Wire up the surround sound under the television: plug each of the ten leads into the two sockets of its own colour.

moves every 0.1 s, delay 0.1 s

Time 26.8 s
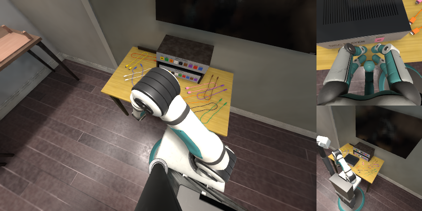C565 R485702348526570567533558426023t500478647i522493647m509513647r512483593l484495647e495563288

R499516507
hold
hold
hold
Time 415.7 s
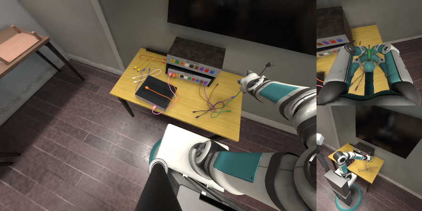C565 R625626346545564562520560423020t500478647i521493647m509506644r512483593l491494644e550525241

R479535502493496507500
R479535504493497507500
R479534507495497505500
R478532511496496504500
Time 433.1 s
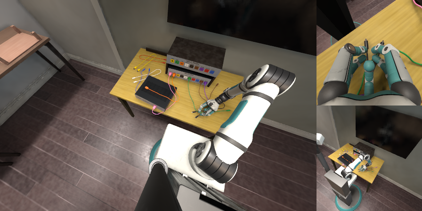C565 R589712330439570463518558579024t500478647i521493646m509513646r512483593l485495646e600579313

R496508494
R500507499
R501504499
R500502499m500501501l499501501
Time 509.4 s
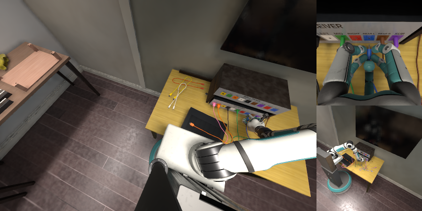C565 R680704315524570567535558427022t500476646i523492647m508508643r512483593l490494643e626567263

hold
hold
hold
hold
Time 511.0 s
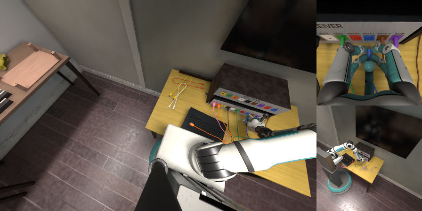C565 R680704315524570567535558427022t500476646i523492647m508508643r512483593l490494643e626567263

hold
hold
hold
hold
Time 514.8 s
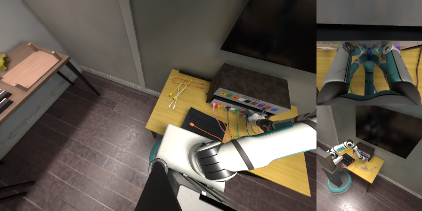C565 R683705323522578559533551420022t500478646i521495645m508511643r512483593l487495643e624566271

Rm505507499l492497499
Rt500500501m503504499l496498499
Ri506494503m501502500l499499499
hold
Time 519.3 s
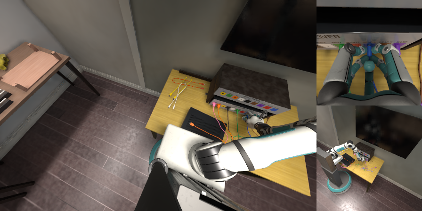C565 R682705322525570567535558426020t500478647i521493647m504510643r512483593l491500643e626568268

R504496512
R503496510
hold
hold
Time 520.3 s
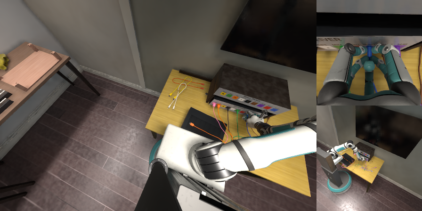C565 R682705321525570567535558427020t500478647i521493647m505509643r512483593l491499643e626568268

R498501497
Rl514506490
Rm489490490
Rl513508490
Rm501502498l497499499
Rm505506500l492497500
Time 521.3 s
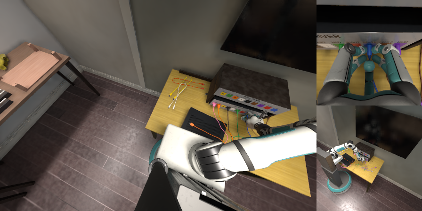C565 R682706321525570567535558427024t500478647i521493647m511512642r512483593l485494642e627569267

Rm497499502l502502502
Rm498499502l502501502
Rm499500502
hold
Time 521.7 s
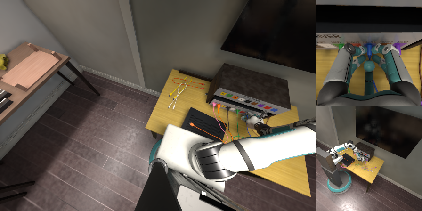C565 R682706321525570567535558427023t500478647i521493647m510512644r512483593l484495646e627569267

Rm500501502
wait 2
R492485494500497499500
R482473491499492498500
R468473496498483497500
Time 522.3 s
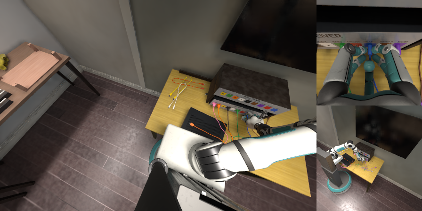C565 R679702319523570568538558428024t500478647i521493647m510513647r512483593l484495646e623563265

R456480505496474496500
R450486512496470496500
R448490515497469496500
R447492516497469497500
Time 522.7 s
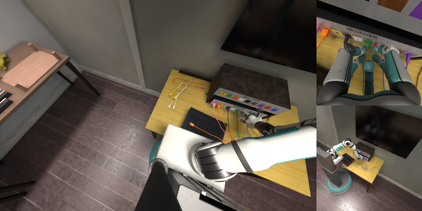C565 R660694322502572569566551445024t500478647i521493647m510513647r512483593l484495646e617556267

R447491517498469498500
R448491517498469499500
R448491517498469499500
R448492518498469498500
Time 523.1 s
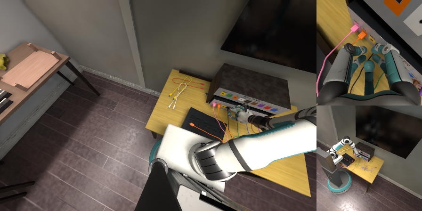C565 R637690329474575561586547478024t500478647i521493647m510513647r512483593l484495646e611552273

R448493520497469497500
R448493520497469497500
R448493520497468497500
R449494519498468496500
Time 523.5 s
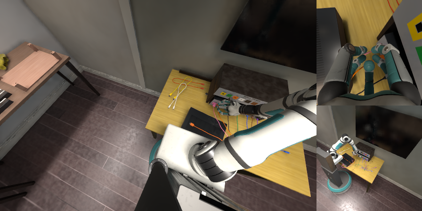C565 R614688337454579540589543518024t500478647i521493647m510513647r512483593l484495646e601549284

R448495517498469496500
R446496513498470496500
R445498511498470497500
R446500510498470499500
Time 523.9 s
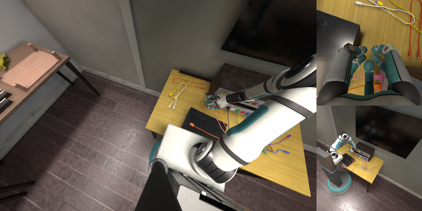C565 R590686343447584513574538556024t500478647i521493647m510513647r512483593l484495646e589548294

R448503511498469500500
R452506514498469502500
R456509516497469503500
R461513517496469503500
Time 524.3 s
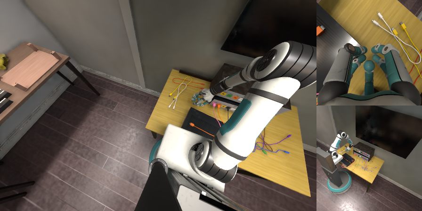C565 R568688348447583484540541582024t500478647i521493647m510513647r512483593l484495646e578554307

R464516518495469504500
R467522518494470504500
R470528516494472502500
R478531510495480501500
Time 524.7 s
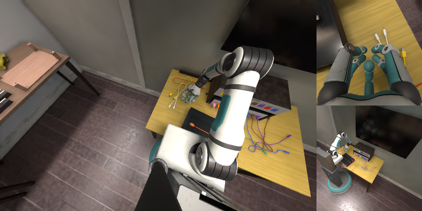C565 R553697355458578454498550587024t500478647i521493647m510513647r512483593l484495646e566571322

R487529505497488501500
R496517501499495501500
hold
hold
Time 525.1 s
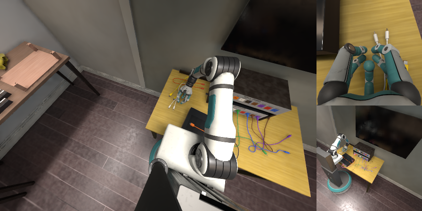C565 R549707357465575444483554583024t500478647i521493647m510513647r512483593l484495646e563581327

hold
hold
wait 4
R501499498
R502499498
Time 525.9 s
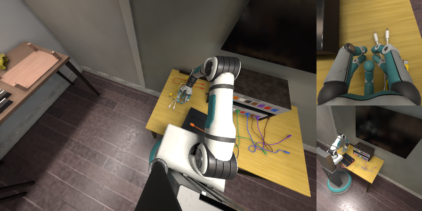C565 R549707357465576445483553583024t500478647i521493647m510513647r512483593l484495646e563580327

hold
hold
hold
R487505491498498501500
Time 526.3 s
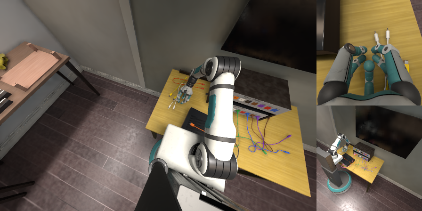C565 R549707357465576445483553583024t500478647i521493647m510513647r512483593l484495646e563580327

R474511482496497503500
R469513479495497503500
R472512481496498503500
R483510487497499502500
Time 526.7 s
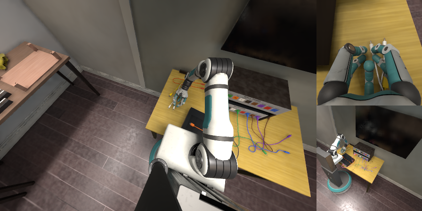C565 R537712349465570438478558579024t500478647i521493647m510513647r512483593l484495646e557584329

R495508495
R500506499
R501504499
Rm498503500l499503501
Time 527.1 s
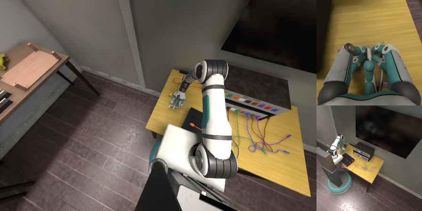C565 R536715348464569437477558578023t500478647i521493647m511511646r512483593l486493646e556587330

R500501498m497506501l498505502
Rm495509501l496507502
Rm494511502l494509503
Rm493512503l491510503
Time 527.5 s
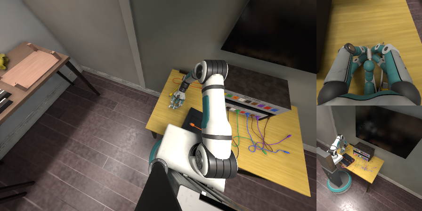C565 R535715348464569437477559578023t500478647i521493647m510512646r512483593l487494646e556587330

Rm493513503l489510503
hold
hold
Rm495492499l510503497
Rm491486490l516505490
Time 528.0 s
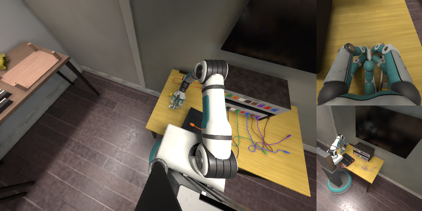C565 R535714348464569437477559578023t500478647i521493647m509513647r512483593l486495647e556587330

hold
Rm491493492l510506492
Rm490496494l508508494
hold
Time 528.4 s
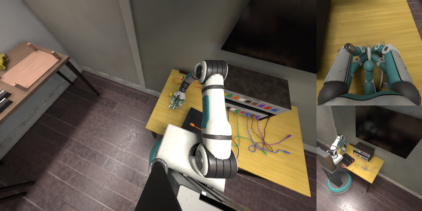C565 R535715348464569437477559578021t500478647i521493647m509507644r512483593l491494645e556587330

Rl509507494
hold
hold
Rm488489489l514508489
hold
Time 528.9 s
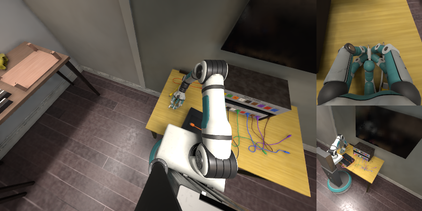C565 R535715348464569438477558578021t500478647i521493647m509508645r512483593l491494645e556587330

hold
Rm489490491l513509490
hold
hold
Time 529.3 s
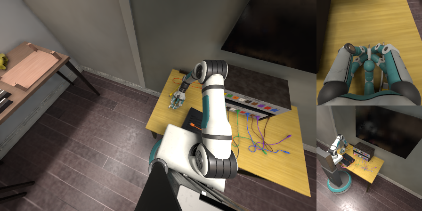C565 R536715348464569438477558578020t500478647i521493647m508508644r512483593l492493644e556587330

hold
hold
hold
R501483499
R501465499501502500500
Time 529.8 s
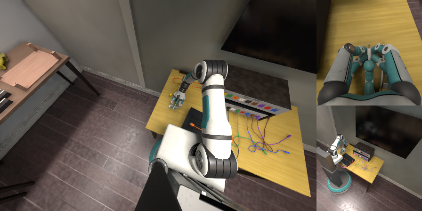C565 R536715348464569437477559578020t500478647i521493647m508508644r512483593l492493644e556585329

R504454501501509501500
R507450501501516501500
R511449502501522501500
R512449502502526502500
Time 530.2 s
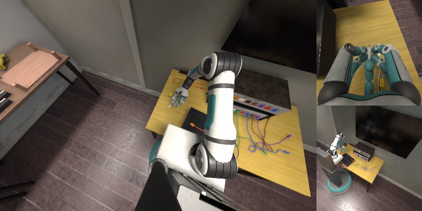C565 R537695349454570446491557582020t500478647i521493647m508508644r512483593l492493644e562566320

R513449501503527503500
R513448500503527502500
R514449499503527502500
R515451497503527503500
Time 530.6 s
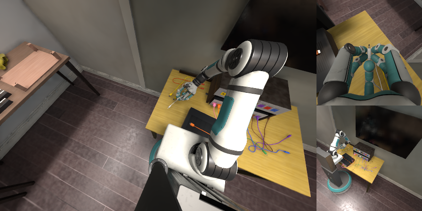C565 R542672351435571473523553581020t500478647i521493647m508508644r512483593l492493644e568547302

R520454494504528503500
R526458491504529503500
R534469484503528502500
R539481479502527502500
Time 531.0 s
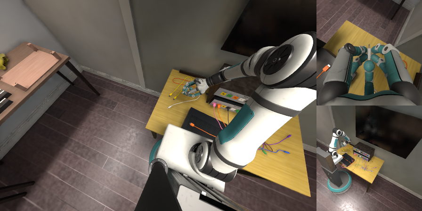C565 R552653349427568507554550567020t500478647i521493647m508508644r512483593l492493644e570533280

R542490475502525501500
R543497473502523500500
R542501473501521499500
R541503473500520499500
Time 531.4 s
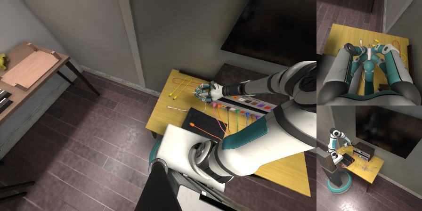C565 R570650340435567536575550544020t500478647i521493647m508508644r512483593l492493644e571529266

R540505473501519499500
R541506473501520499500
R541507473500520499500
R541509474500519499500
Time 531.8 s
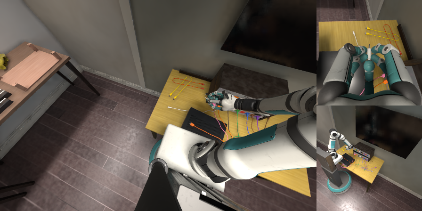C565 R588652329449567555585549520020t500478647i521493647m508508644r512483593l492493644e573528259

R540511476500519499500
R541512477500520499500
R541514479500521499500
R541517483500521500500
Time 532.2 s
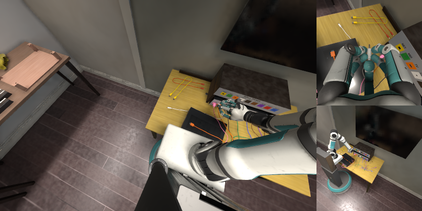C565 R607657319468566568587548494020t500478647i521493647m508508644r512483593l492493644e579529256

R540523488500521501500
R539527493500522502500
R536531499499522504500
R533534503499521504500
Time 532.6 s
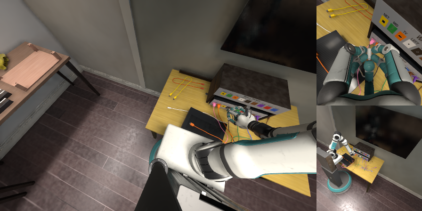C565 R625668315490566575579551466020t500478647i521493647m508508644r512483593l492493644e593535257

R532535506499520504500
R532535507499520504500
R530536508498521504500
R529537510498521505500
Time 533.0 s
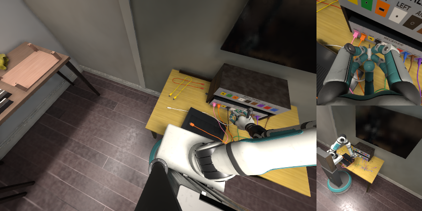C565 R639683317508567574561555444020t500478647i521493647m508508644r512483593l492493644e607545263

R527537513499520505500
R523536515500518504500
R516531516500512503500
R510523516500506501500
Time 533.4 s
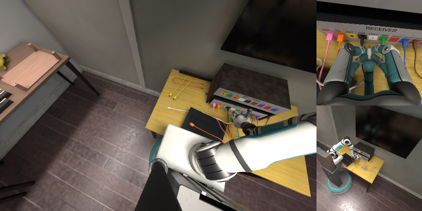C565 R651699322523569569539558429020t500478647i521493647m508508644r512483593l492493644e617558272

R504512510
R500503504500501500500
hold
hold
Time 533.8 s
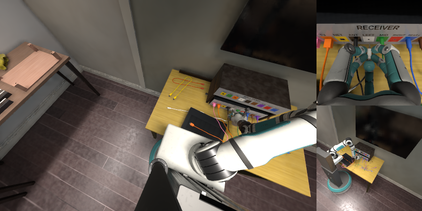C565 R653704325525569568536559427020t500478647i521493647m508508644r512483593l492493644e619561274

hold
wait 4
R498499499
hold
hold
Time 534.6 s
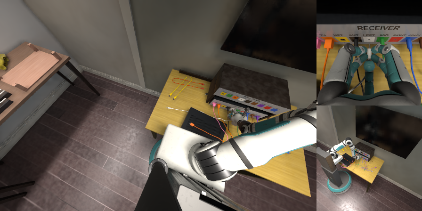C565 R653704325525569568536559427020t500478647i521493647m508508644r512483593l492493644e619561275

hold
R502502505498498500500
R504503511496496501500
R503502510497497501500
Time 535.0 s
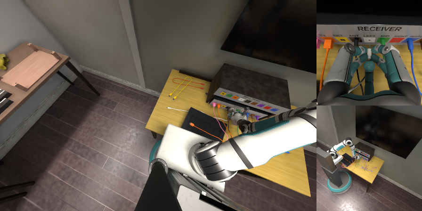C565 R654705328522571566537557427020t500478647i521493647m508508644r512483593l492493644e618561276

R501500506
R501499504
R502499504
hold
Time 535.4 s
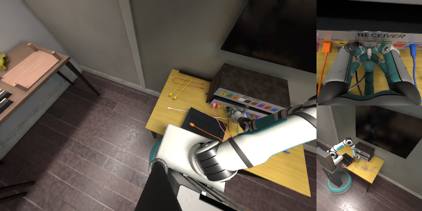C565 R654705330521572566538556426020t500478647i521493647m507508644r512483593l492493644e618562278

hold
hold
hold
hold
R500499503
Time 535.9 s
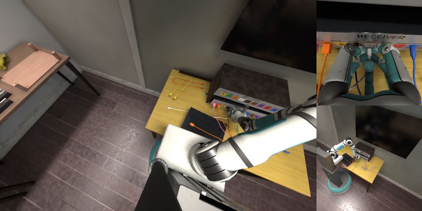C565 R654705331521572566538556426020t500478647i521493647m507508644r512483593l492493644e618562278

R501499506
R503498508
R503498509
R503498507
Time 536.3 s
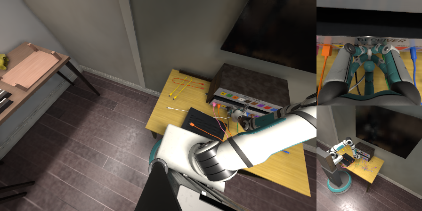C565 R655705333521572566538556426021t500478647i521493647m506511644r512483593l491495644e617562279

hold
R502500502
R501500500
hold
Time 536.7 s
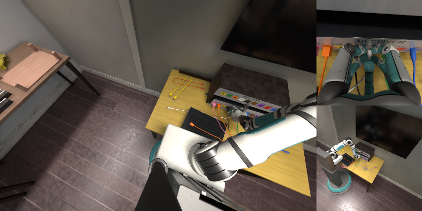C565 R655705333521572566538556426021t500478647i521493646m506511644r512483593l491495644e617562279

hold
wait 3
Rm505506500l492498500
hold
Rm505506500
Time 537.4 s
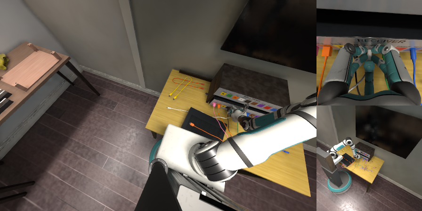C565 R655705333521572566538556426023t500478647i520494646m508513643r512483593l488494643e617562279

Rm505507500l493497500
Ri502498501m505507500l493496499
R500500500t500501499i503497501m506509502l493496499
Ri504496502m507510505l492496501
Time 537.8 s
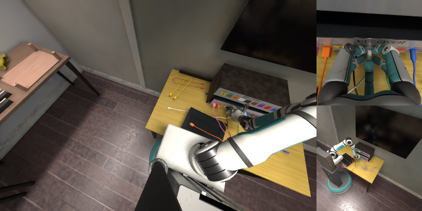C565 R655705333522572566538556426024t500478646i521494646m509515641r512483593l483491641e617562279

Rt500499500i504495502m506507506l493497504
Rt500499501m504504504l498500503
Ri503494502m503501503l505504501
Rm502500503l506506501
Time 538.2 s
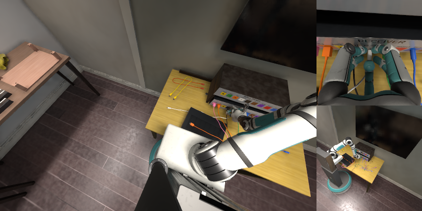C565 R655705333522572566538556426025t500478647i521493647m510516643r512483593l481490643e617562279

Rm501499503l506507500
Ri503496502l503503500
Ri503497501m501501501l500499499
Ri504499501m501502499l497496499
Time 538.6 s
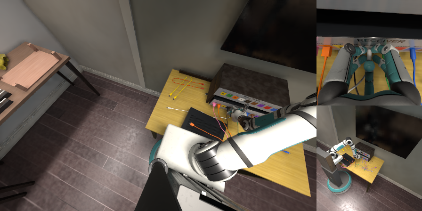C565 R655705332522572566537556426024t500478647i521492647m509514646r512483593l486495643e617562279

R500500500i504500501m501505499l497495500
R496501494502501499500i504501501m503507499l498498500
R493501488503503498500i504502501m503508499
R494501489503503499500i500502500m501502501l500502502
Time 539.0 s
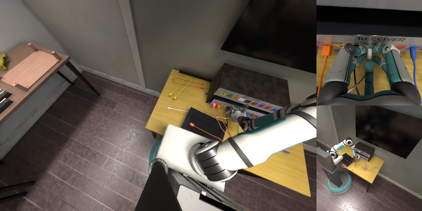C565 R654705330524570567537557427027t500478647i524493647m511518643r512483593l484491643e618562278

Ri498500499m499497502l500503502
R499500498500500500500i497500499m497492500l501503502
Rm498494501l500503502
Rm499497502
